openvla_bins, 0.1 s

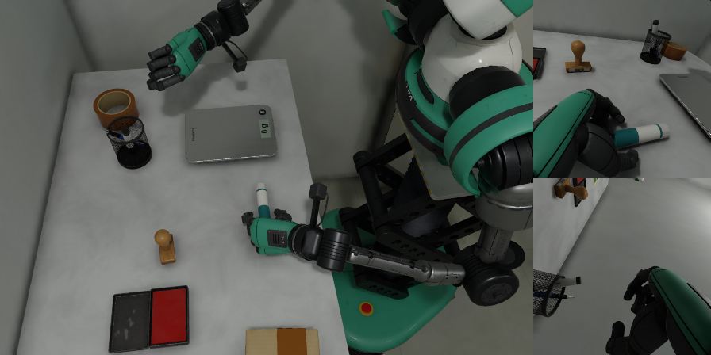R -245 -206 915, -94 27 22, 2 69 -73, 20, tips 17 22 106, 17 71 108, 6 44 74, -10 40 66, -21 39 59. L -6 79 954, -10 -21 97, 99 -9 8, 27, tips 15 -18 124, 15 -77 125, 6 -43 74, -10 -40 66, -22 -39 60. Camera 841, 1 -58 -81

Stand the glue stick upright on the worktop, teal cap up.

128 128 128 128 128 128 54 128 128 128 128 128 128 128 128 128 128 128 128 128 128 128 128 129 130 128 128 128 74 128 128 128 128 128 128 128 128 128 128 128 128 128 128 128
